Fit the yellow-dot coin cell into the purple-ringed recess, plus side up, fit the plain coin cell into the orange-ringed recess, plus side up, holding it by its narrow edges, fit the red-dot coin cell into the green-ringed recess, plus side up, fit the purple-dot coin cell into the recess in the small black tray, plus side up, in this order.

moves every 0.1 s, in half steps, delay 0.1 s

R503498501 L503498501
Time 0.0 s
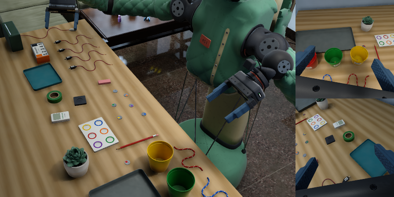C541 R418692575501555417400499498110e458732717 L562673435423554466471519594110e697723428

Le511488500
Le529464504
Le543450508
Le544442510
R503496501 Le540442511
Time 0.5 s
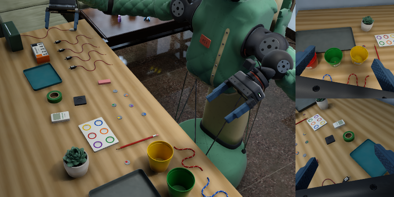C541 R418692575501555417400499498110e458732717 L562673435423554465471519594110e703716429

Le536450510
Le527458509
Le520466508
Le520466508
Le517472506
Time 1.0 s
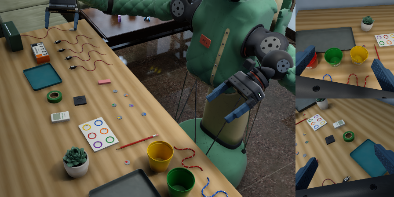C541 R418692575501555417400499498110e458731717 L562673435423554465471519594110e714700434

Le508478504
Le505480502
hold
Le504486501
hold
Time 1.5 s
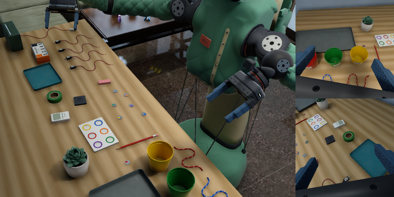C541 R418692575501555417400499498110e458731717 L562673435423554466471519594110e717694435

Re497498499 Le503488501
hold
Re495498498 Le500492500
hold
Le498492501
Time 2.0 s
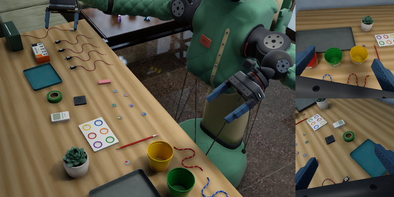C541 R418692575501555417400499498110e458731717 L562673435423554465471519594110e719690437

hold
Re497498499 Le500492500
hold
hold
Le496494499
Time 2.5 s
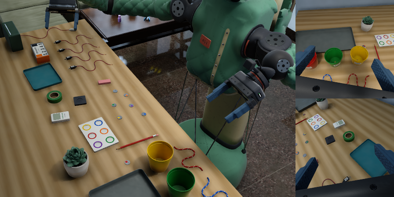C541 R418692575501555417400499498110e458731717 L562672435423554465471519594110e720688437

hold
hold
Le500494500
hold
hold
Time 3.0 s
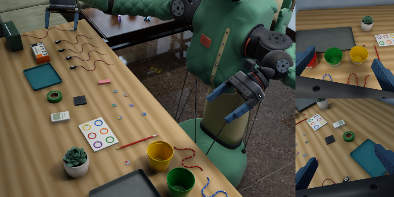C541 R418692575501555417400499498110e458731717 L562673435423554466471519594110e721687438

hold
Re497500497 Le497492499
hold
hold
hold
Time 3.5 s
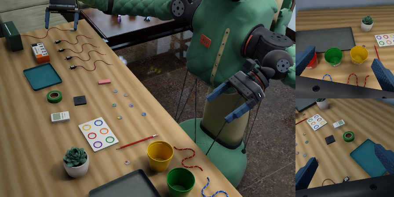C541 R418692575501555417400499498110e458731717 L562673435423554466471519594110e722686438

Le500494500
hold
Re497500497 Le497490499
hold
hold
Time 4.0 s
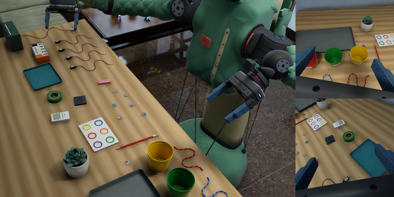C541 R418692575501555417400499498110e458732717 L562673435423554466471519594110e722684439

hold
Re497500497 Le497492499
hold
hold
hold
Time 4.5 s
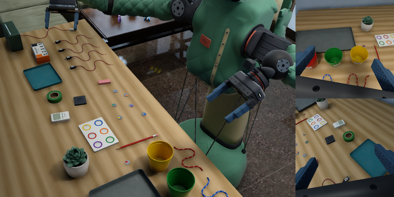C541 R418692575501555417400499498110e458732717 L562673435423554466471519594110e722683439

hold
hold
L490504512501500497460e481482490
L473514525504502492460e464468477
L449526542504502488460e435450462
L435538556507502485460e411440454
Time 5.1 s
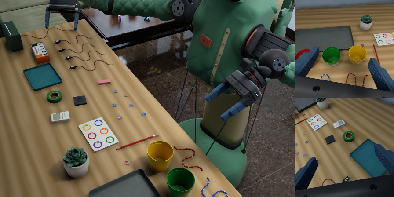C541 R418692575501555417400499498110e458732717 L559674437424556467472519594085e719680437

L427542563508502482476e397434450
L429544562508502482500e390436455
R503496503 L429548562508502482500
L431546561508504482500
L429548562510504481500e373448467
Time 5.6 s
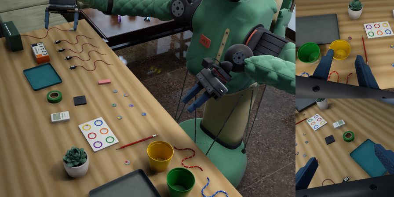C541 R418692575501555417400499498110e458732717 L538687454435571473477516596042e688662424

L431550561510502481500e371454473
L431552561508502482500e367460478
L432552559508504482500e367464487
L434550558508504482500
L434552558508502482500
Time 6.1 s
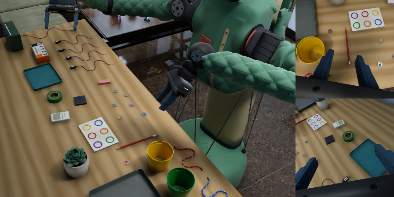C541 R417692575501555417400499498110e458732717 L518702470447583481482511598042e654651419

L434554558509502484500
L434556558511502483500e370494505
L433558556510504481500e370496511
L437558555508504482500
L443558553507502485500
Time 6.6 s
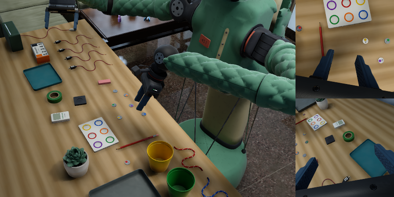C541 R417692575501555417400499498110e458732717 L500717485462592490486505599042e621649420

L445556548507502485500
L457548539508502486500e409520518
L467540531507502489500
L480526520504502494500
L488518513
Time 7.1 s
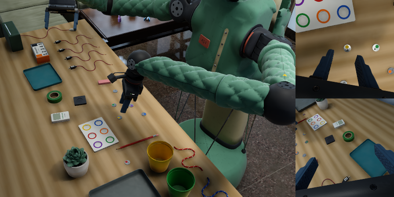C541 R417692575501555417400499498110e458732717 L487731495474596496488501599042e600654424

L498508505500500500500
hold
L502496499500500500500
L502496499
hold
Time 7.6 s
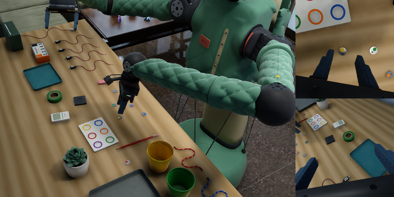C541 R418692575501555417400499498110e458732717 L486733496475597497488500599042e599654424

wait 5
L506494500
hold
hold
L502498499
hold
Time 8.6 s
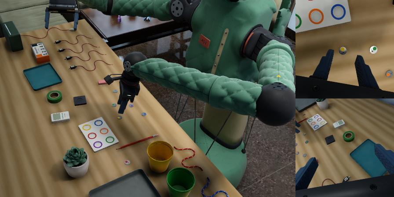C541 R418692575501555417400499498110e458732717 L486732496475597497488500599042e599654424

L502500499500500500490
L497512499
L492528496
L492538495
L494538496
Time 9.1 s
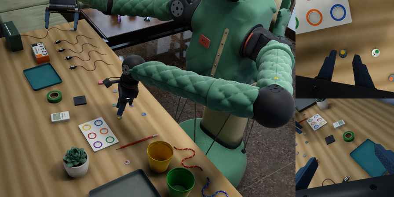C541 R418692575501555417400499498110e458732717 L485737496475597497488500599032e598656424

L497530497
L500518500e487512500
L503510501e488506502
L503506501
L502504499
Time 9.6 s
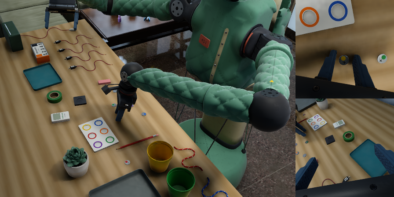C541 R418692575501555417400499498110e458732717 L484744495475597497488500599032e596660424

hold
hold
L504496499500500500484
hold
hold
L503498501
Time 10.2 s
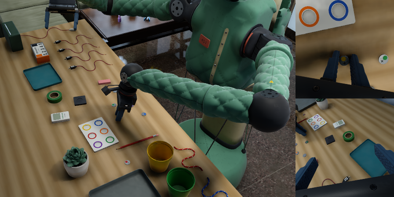C541 R418692575501555417400499498110e458732717 L484744495475597497488500599019e596660424

hold
hold
L500480494
L493462481500498500500
L479454454500496500500
L468460429500496500500e506494500
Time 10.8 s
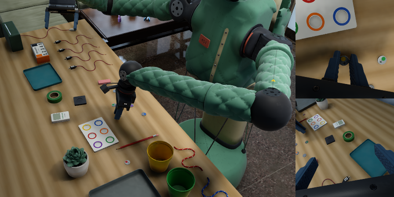C541 R418692575501555417400499498110e458732717 L481738491475597496487500599019e598658423

L458472409501494502500e506502498
L454484404501494502500
L455498406500494500500
L459506411
L468514429498496501500
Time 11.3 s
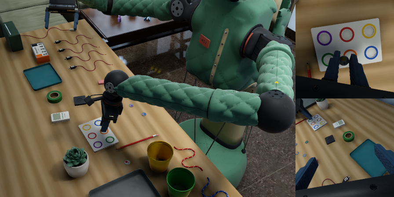C541 R418692575501555417400499498110e458732717 L471735469475597496483500598019e599659423

L476516445
L485514465e482516502
L492512479501498502500e484510504
L497506492e486510503
hold
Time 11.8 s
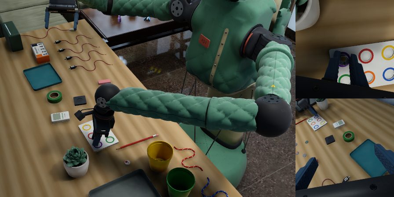C541 R418692575501555417400499498110e458732717 L465740458475597495480500598019e598663422

hold
L504498499
hold
L506502500
L509506501
L508508499
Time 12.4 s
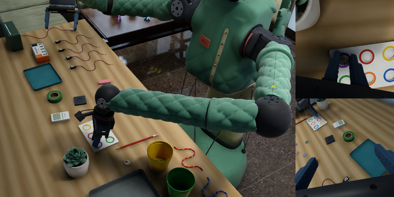C541 R418692575501555417400499498110e458732717 L466740458475597495480500598019e599664422

L504506499
L502504499
hold
hold
hold
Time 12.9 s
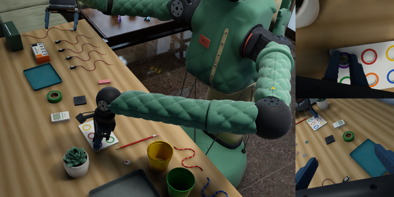C541 R418692575501555417400499498110e458732717 L466742457475597495480500598019e598665422

L504498499500500500508
hold
hold
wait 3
L505482513500502500515
L507468530
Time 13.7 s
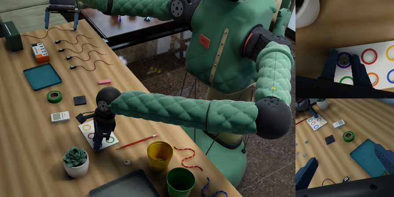C541 R418692575501555417400499498110e458732717 L466742457475597495480500598027e599664422

L511464560500504500500
L517468587500508500500
L518476602500508500500e464478519
L518482608500508500500
L518488608500508500500
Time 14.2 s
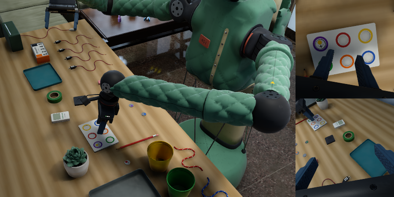C541 R418692575501555417400499498110e458732717 L469735478475597496486500599042e594658425

L519492606500508500500
L519494606502508499500
L520498608502508499500e446492528
L521502610500508500500
L520502608500508500500
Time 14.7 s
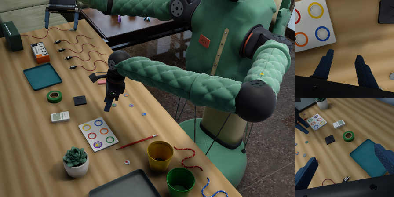C541 R418692575501555417400499498110e458732717 L473734503475597498492500600042e585655429

L521506603502508499500
L517508594502508499500
L515508577500506500500e448500532
L513508564500504500500e453500530
L509506543e467504521
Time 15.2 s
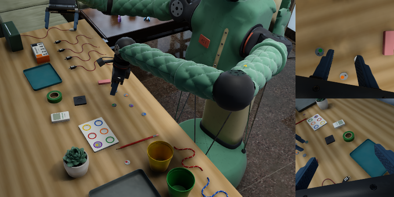C541 R417692575501555417400499498110e458731717 L477736530475597499499501600042e570652439

L508506527502502499500
L505502513
hold
hold
hold
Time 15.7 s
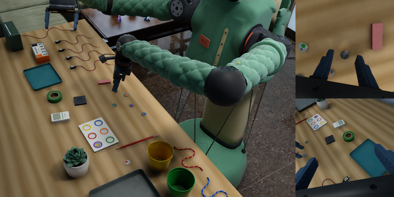C541 R418692575501555417400499498110e458731717 L478738536476597500500500600042e568653440

L498510501500500500490
L492522503
L494524502
L498516501
R504496501 L502510499
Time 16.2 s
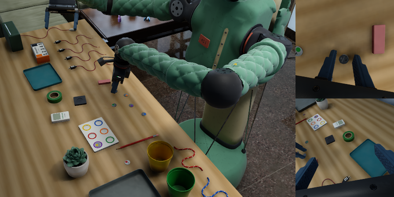C541 R417692575501555417400499498110e458731717 L476742536476597500500500600032e566655441

L504506501
L504502501
L502500499
L502498499498500501484
hold
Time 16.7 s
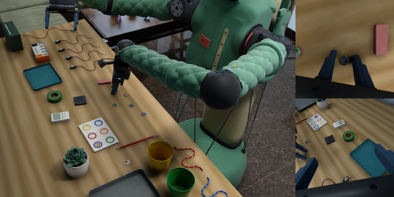C541 R418692575501555417400499498110e458731717 L476744536476597500500500600032e565657441

hold
hold
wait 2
L501482491
L501468478501498502500
L497460450503494501500
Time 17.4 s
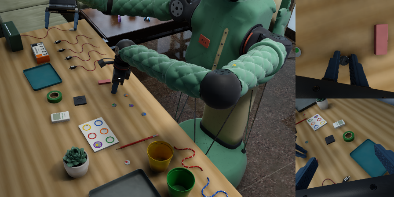C541 R418692575501555417400499498110e458731717 L476743535476597499500501600019e566656441

L493462424502492499500e544492473
L491470405500494500500
L490478397498494501500
L488488398500492500500
L488492396500492500500
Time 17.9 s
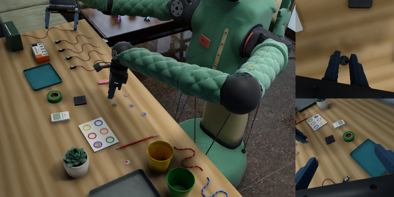C541 R418692575501555417400499498110e458731717 L474735515475597499495500600019e579654433

L490498395498492501500e538516476
L491502399498492501500e533516479
L492506403500492500500e529520481
L492512409500492500500e520520486
L493512428e511522490
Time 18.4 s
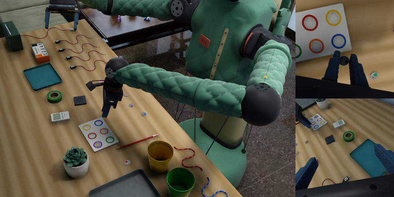C541 R418692575501555417400499498110e458732717 L471736488476597497488500599019e591658426

L495512444498496501500e505522492
L497512463e499518496
L501510478
L502504489500498500500
hold
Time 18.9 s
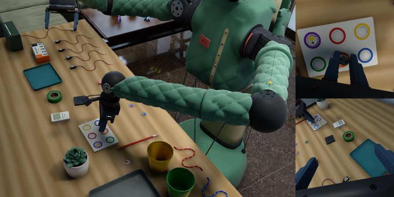C541 R418692575501555417400499498110e458732717 L469740475476597496484500599019e595661424

hold
hold
L505502502
L510508503
L510508503
L505506502
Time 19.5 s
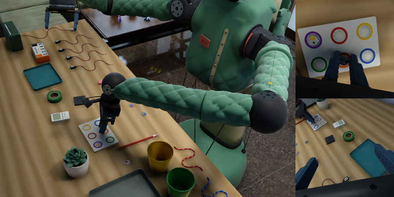C541 R418692575501555417400499498110e458732717 L470741475476597496484500599019e596662423

L503504501
L502502499
hold
hold
hold
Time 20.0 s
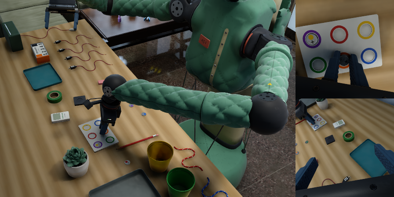C541 R418692575501555417400499498110e458732717 L470742475476597496484500599019e595662423

L503498501500500500510
L503498501500500500508
hold
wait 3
L508482493500504500515
L517466481501506497500
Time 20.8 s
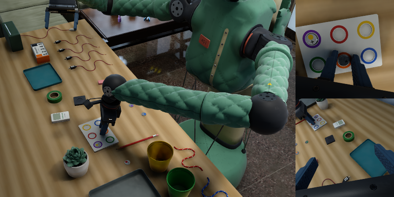C541 R418692575501555417400499498110e458732717 L470742475476597496484500599027e596662423

L535458455500510494500
L551462430498512490500e548494485
L561474416500514489500e557502481
L564488413502514489500e558506483
L563502415500514489500
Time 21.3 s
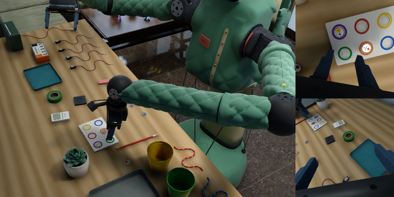C541 R418692575501555417400499498110e458732717 L480734462482598498493501600042e608660420

L557506422500512489500
L548510433501512491500
L539512450500510494500
L528512466499506496500
L518510479
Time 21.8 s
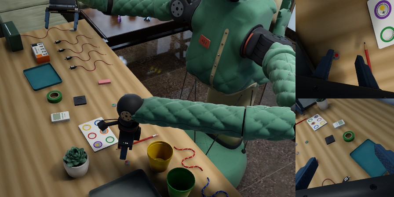C541 R418692575501555417400499498110e458732717 L494737442490600501505500600042e623664416

L509504490499502498500
hold
L502496499500500500500
L502498499
hold
hold
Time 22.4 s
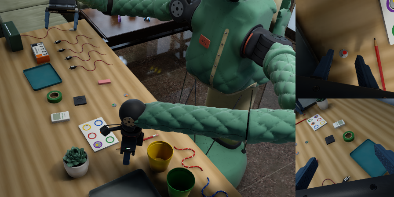C541 R418692575501555417400499498110e458732717 L495738440491600500506500600042e623665416

hold
L501498502
hold
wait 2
L499510498500500500490
L497520497e479508501
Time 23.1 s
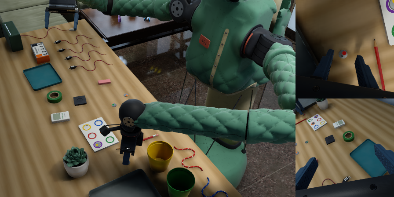C541 R418692575501555417400499498110e458732717 L495739440491600500506500600042e623665416

L497524497
L500516500
L503510501
L504506501
hold
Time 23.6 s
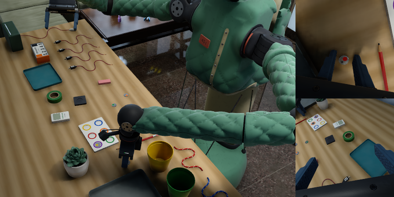C541 R418692575501555417400499498110e458732717 L494744440491600500506500600032e622666416

L502502499
L502498499500500500484
L503498501
hold
hold
